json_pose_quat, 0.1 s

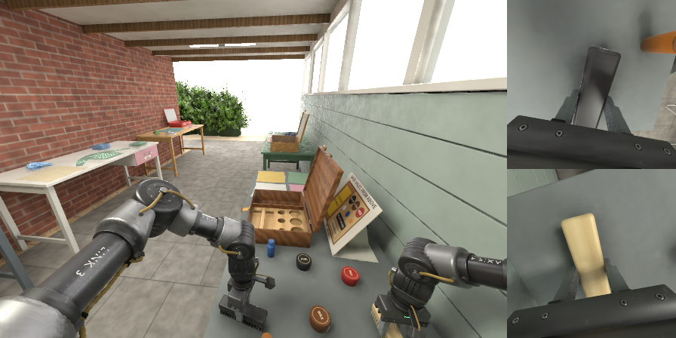R 583 -286 39, 0 0 -100, -11 99 0, 43. L 539 157 39, 0 0 -100, -99 13 0, 43. Base. Head 14 21. Camera 141 23 686, 91 23 -36, 24 -97 0
{"right": {"position": [0.583, -0.286, 0.039], "rotation": [0.002, -0.054, 0.999, 0.000], "gripper": 0.043}, "left": {"position": [0.539, 0.157, 0.039], "rotation": [0.000, 0.661, -0.751, -0.002], "gripper": 0.043}, "base": [0.000, 0.000, 0.000], "head": [0.245, 0.364]}

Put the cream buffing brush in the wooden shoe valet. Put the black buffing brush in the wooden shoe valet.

{"right": {"position": [0.583, -0.286, 0.073], "rotation": [0.003, -0.054, 0.999, -0.001], "gripper": 0.034}, "left": {"position": [0.539, 0.157, 0.051], "gripper": 0.033}}
